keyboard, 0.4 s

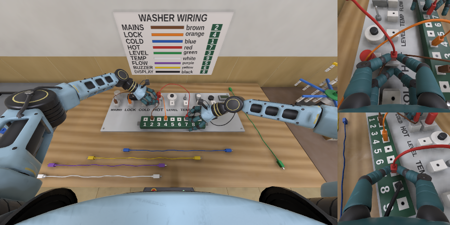R 115 504 324, -68 72 16, 24 1 97, 8, tips 18 -11 131, 19 13 130, -19 56 133, -19 -59 132. L -85 505 447, 69 72 -2, 0 -3 -100, 7, tips 18 12 130, 19 -11 130, -19 -4 130, -19 5 130. Base. Camera 561, 0 81 58, 100 0 0

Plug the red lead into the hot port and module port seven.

R> a1 f7 s1 x8 L> d1 f7 s1 x7
